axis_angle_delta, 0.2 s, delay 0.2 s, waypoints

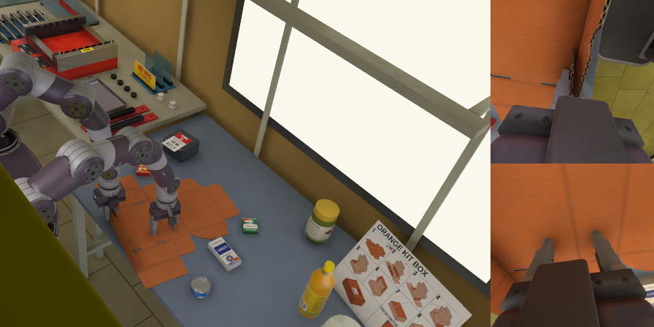R 500 -55 15, 0 0 -100, 100 -1 0, 66. L 352 67 19, 0 0 -100, -100 1 0, 12. Base. Camera -56 -1058 1358, 49 58 -65, 84 -52 17

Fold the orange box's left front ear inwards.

right position: -0.1 -0.2 -1.0; rotation: 0.10 -0.85 0.52 0.5; gripper: 6.6
left position: 0.0 0.0 0.0; rotation: -0.69 0.28 0.67 0.6; gripper: 3.5
base: 0.0 -0.1 0.0
